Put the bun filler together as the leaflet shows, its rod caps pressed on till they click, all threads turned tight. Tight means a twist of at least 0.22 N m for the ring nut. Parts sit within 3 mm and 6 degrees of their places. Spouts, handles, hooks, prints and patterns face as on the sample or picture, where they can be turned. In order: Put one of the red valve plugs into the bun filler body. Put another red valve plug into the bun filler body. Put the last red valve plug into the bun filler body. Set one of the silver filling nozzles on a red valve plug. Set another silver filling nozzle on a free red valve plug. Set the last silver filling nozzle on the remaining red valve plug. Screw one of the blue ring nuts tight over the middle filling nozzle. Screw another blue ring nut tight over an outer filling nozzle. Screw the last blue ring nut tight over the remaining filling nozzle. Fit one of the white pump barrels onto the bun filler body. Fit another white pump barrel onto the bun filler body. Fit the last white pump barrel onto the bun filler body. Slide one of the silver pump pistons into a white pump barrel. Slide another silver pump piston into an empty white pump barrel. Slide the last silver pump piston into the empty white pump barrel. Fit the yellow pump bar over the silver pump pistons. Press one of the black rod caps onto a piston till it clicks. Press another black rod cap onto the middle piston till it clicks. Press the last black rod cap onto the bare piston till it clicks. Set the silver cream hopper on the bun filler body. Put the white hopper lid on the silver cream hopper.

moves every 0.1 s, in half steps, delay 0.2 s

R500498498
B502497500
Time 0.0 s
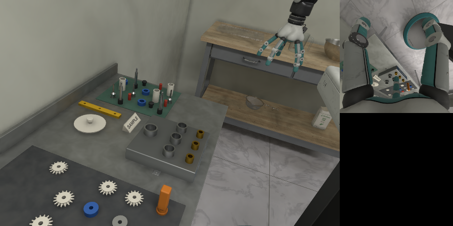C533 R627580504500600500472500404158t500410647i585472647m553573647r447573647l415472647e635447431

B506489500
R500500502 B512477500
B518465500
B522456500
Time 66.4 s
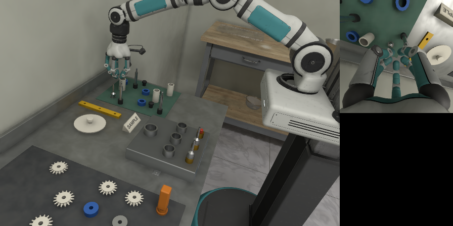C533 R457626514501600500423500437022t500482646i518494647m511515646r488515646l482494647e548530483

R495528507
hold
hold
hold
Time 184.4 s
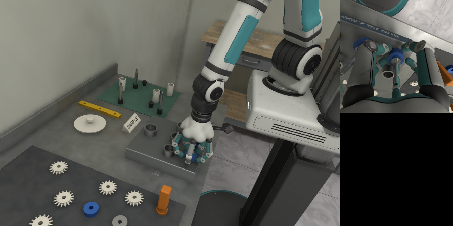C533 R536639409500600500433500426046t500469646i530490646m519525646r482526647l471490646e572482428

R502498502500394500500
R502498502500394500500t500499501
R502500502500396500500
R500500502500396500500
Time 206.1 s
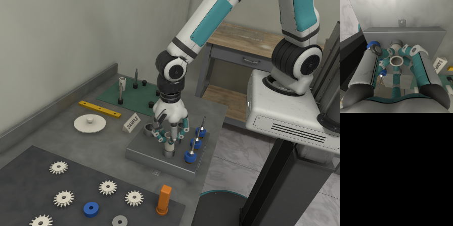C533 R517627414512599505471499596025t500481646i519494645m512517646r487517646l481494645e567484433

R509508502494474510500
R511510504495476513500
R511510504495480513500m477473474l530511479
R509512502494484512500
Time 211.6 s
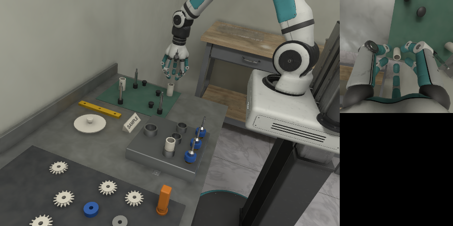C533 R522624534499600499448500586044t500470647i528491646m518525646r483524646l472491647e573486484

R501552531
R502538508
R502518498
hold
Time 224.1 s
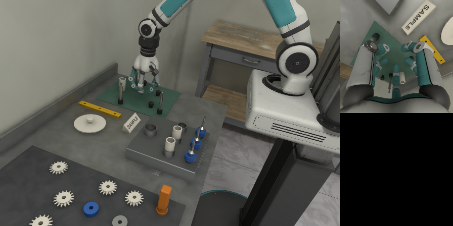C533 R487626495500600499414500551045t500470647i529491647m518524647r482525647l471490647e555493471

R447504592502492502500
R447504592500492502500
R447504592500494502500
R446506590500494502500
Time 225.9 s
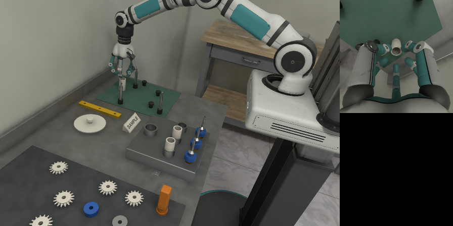C533 R461634538500600500409500541045t500470647i529491647m518524647r482525647l471490647e540526492

hold
R504512499
R504526499
R502536500
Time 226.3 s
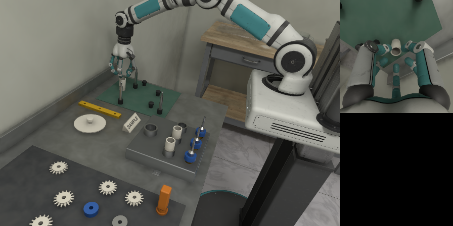C533 R461636538500600500409500541045t500470647i529491647m518524647r482525647l471490647e540527492

R502534500
R502530500
R502518500
R502510500
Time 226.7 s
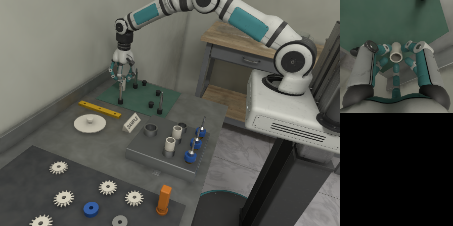C533 R461643538500600500409500541045t500470647i529491647m518524647r482525647l471490647e538531492

hold
hold
Rt500502500i498500500m499498500r502498500l502501500
Rt500505500i495501500m497496500r504495500l505502500
Rt500505500m497496500l505502500
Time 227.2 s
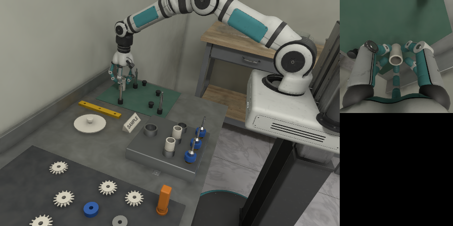C533 R461644538500600500409500541043t500471647i528491647m517524647r483524647l472491647e538532493

Rt500505500i495502500m497495500r504495500l506502500
Rt500505500i495502500m497495500r504495500l506502500
Rt500505500i495502500m497495500r504495500l506502500
Rt500505500i495502500m496495500r504494500l506502500
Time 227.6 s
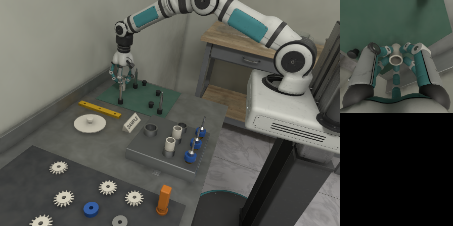C533 R461644538500600500409500541031t500476647i523492647m514519647r487519647l478493647e538532493

Rt500505498i494502497m495494497r505493496l507503496
Rt500515491i480506488m487483487r513481486l521507487
Rt500524485i469510478m480474476r520472475l532511476
Rt500526483i467511475m479471473r521470472l535511473
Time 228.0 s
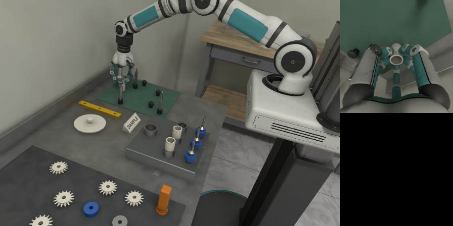C533 R461644538500600500409500541026t500478647i521493647m513517647r488517648l480493647e538532493

Rm479472475
Rm479473476
Rr520470474l534512474
hold
R504494499
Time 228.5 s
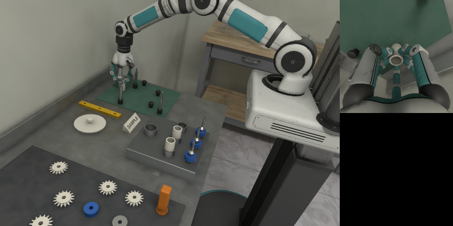C533 R461644538500600500409500541025t500479646i520493646m512516646r489517647l481493647e538532493

R504478499
R507458494
R521444475500496498500
R539440452500494498500
R555456432500492498500
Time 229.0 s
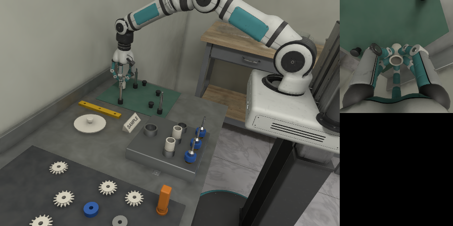C533 R462639537500600500409500540025t500479646i520493646m512516646r489517647l481493647e540525491

R564476420499492496500
R567486415499490494500
R567488415499490496500i468511477r519469474
R569488415499488496500
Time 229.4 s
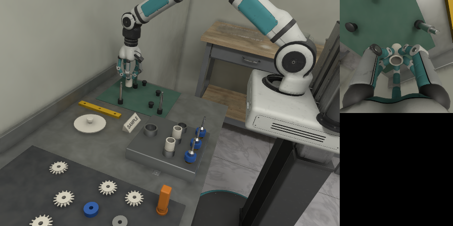C533 R475631520502600500406502534025t500479646i520493646m512516646r489517647l481493647e547507482

R570488417499488494500
R567486415499488494500
R567488415499488494500
R567488415497488495500
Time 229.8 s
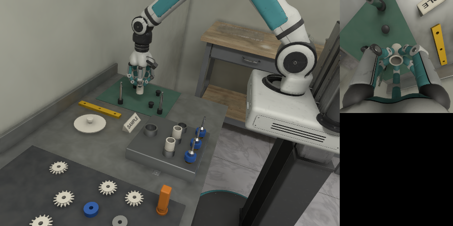C533 R490628501505600500403505525024t500479646i520493646m512516646r489516647l480493647e554495473

R568488417497488495500
R570488417497488495500
R570488417499488494500
R567488415499488494500
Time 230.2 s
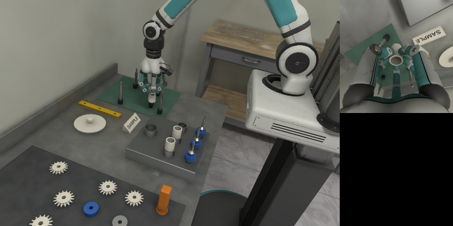C533 R503626485509600500402509517024t500479646i520493646m512516646r489516647l480493647e562486464

R567488415497488497500
R570488417497490497500
R568488419497492497500
R560488427497494497500
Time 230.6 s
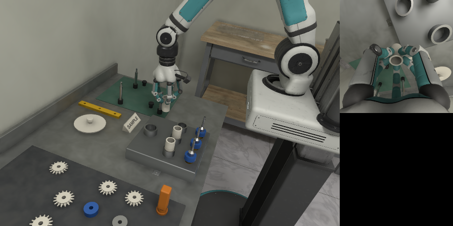C533 R517624467511599500401511508024t500479646i520493646m512516646r489516647l480493647e571479455

R550492440497496497500
R533506464
R515516484498498498500
R505514497
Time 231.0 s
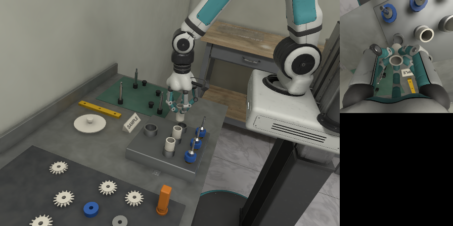C533 R529623451514599500401514504024t500479646i520493646m512516646r489516647l480493647e577476450

hold
hold
hold
hold
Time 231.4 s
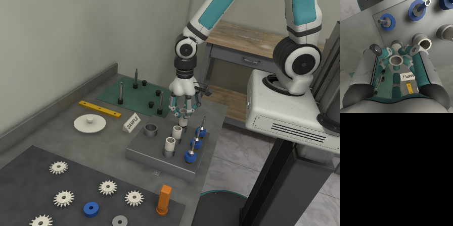C533 R530625451514599499401514504024t500479646i520493646m512516646r489516647l480493647e576477450

Ri469510477r518469473l534512473
hold
R501498504
hold
hold
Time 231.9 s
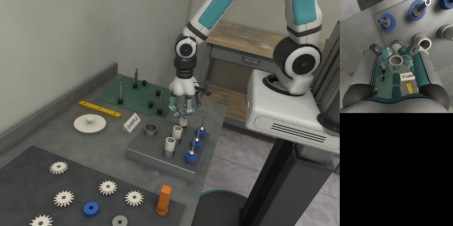C533 R530625451514599499401514504024t500479646i519493646m512516646r488516647l480494647e576477450

hold
R502502502502500502500
R504506501504500501500
R504508499m480474476l535510473
R502506502
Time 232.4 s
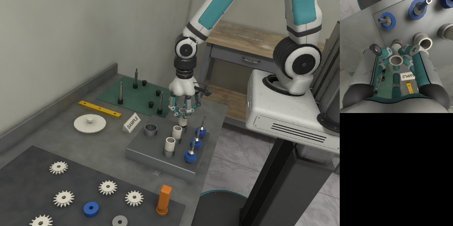C533 R530626451514599501401514504024t500479646i519493646m512516646r488516647l480494647e575477450

R500504502500498500500
R498502502500494500500
R500502500498488502500i469510478r519469473l534513473
R502504502498480502500
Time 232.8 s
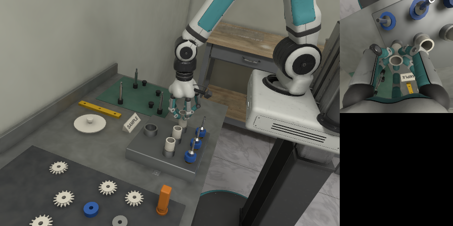C533 R530627451514599501401514502024t500479646i519493645m512516646r488516647l481492647e574478450

R504504501497476507500
R506508501496474511500
R511510502499476515500
R511510502500478516500
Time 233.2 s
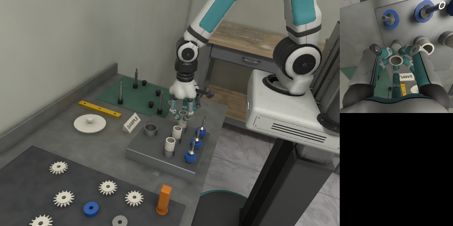C533 R530628451508600502402509483024t500479646i519494645m511516646r488516647l480493647e575477450

R510512500499484513500t500526483i469509478m481474478
R506514501500492508500
R504516501
R502516502
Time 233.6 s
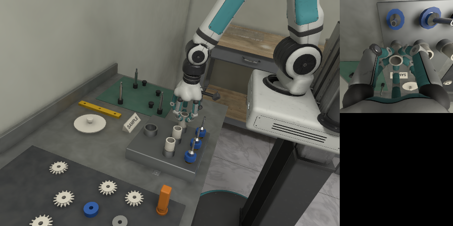C533 R531630451500600502403501474024t500479646i519493645m511516645r488515647l480494647e578476449

R503516503
R503518503
R502518502
R502518502
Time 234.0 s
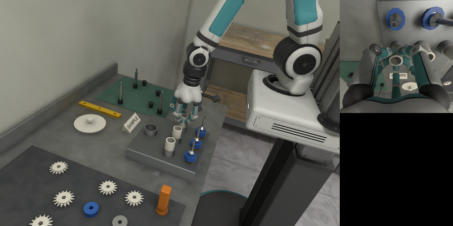C533 R531631451500600502403501474024t500479646i519493645m511516646r488516647l480494646e576477449

R503516503r520470474l535510473
R503516503
R502516502
Rt500525484i468511476m480473475r522471473l534511474
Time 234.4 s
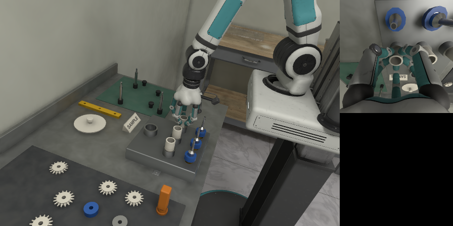C533 R531633451500600502403501474024t500479646i519493645m511516645r488516646l480493646e573478450

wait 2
R502506502
R502502502t500519489i475508484m484478483r517477482l527509482
R502502502t500507497i491503496m494492496r506491495l510503495
Rt500499500i499500500m500499500r501500500l501500500
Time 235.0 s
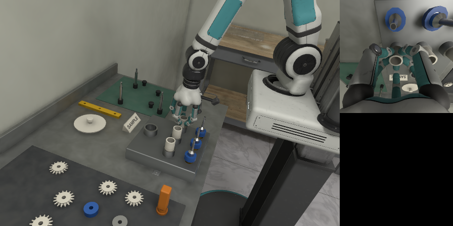C533 R531633451500600502403501474026t500478646i520493646m512516646r487516647l479493647e574478449

Ri501500500m500501500r500501500l500500499
Rm500500499l500500499
Rt500500499i500500499m500500499r500500499l500501499
Rt500498499i502500499m501502499r499502499l498500499
Rt500493500i507498500m505506500r495507499l493498500
R503500503500500502500t500492500i509497500m506508500r494508499l492498500
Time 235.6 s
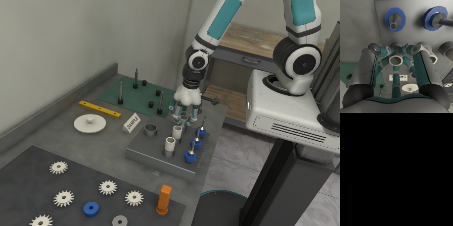C533 R531633451500600502403501474029t500476646i522493646m513518646r487518647l478493647e574478449

Rt500495500i506498501m504505501r496505500l495498500
R502496502t500499500i502499501
R502482502r500500501
R501464504l501500501
